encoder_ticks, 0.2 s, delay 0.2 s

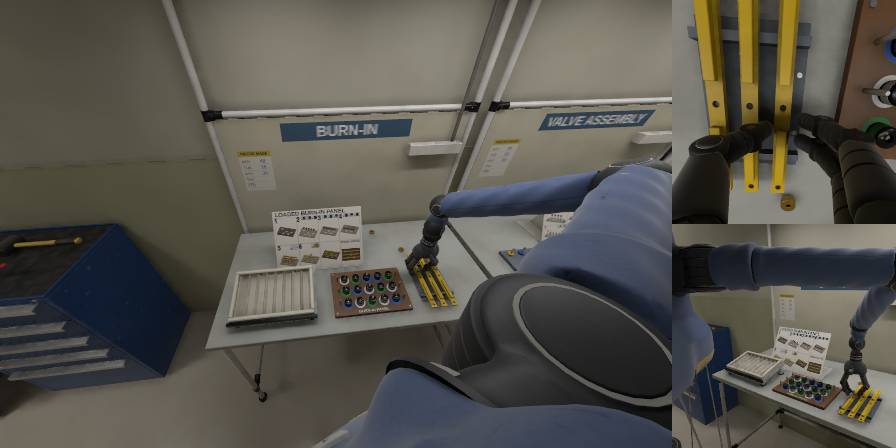R joints 86 92 -120 100 -57 -5 36, 434 -767 46, -1 1 -100, 50 87 1, 28, tips 0 -26 177, 15 25 179, -15 24 178. Torso joints 922. Base. Camera 123 -62 888, 62 -45 -64, -59 -81 0
3026,3094,682,3186,1404,1990,2459,28,0,-26,177,15,25,179,-15,24,178,922,0,0,2048

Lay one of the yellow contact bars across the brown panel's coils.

3011,3082,674,3182,1430,1987,2465,28,0,-26,177,15,25,179,-15,25,179,922,0,0,2048
